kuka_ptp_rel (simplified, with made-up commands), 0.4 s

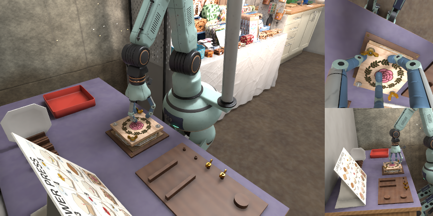R joints -12 -4 134 -4 39 -68, 286 62 64, 0 0 -100, 12 99 0, 53, tips 0 -40 148, 27 16 147, -27 16 146. Torso joints 149. Base. Camera 689 650 560, -56 -62 -54, -75 66 1

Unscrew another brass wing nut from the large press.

PTP_REL {A1 -4.16, A2 -1.23, A3 1.76, A4 -1.43, A5 -0.24, A6 11.22}
GRIP(45.6)
SET_thumb({thumb_x 0.0, thumb_y 9.2, thumb_z -1.8})
SET_base({forward 0.1, left -0.3, turn_left -0.03})
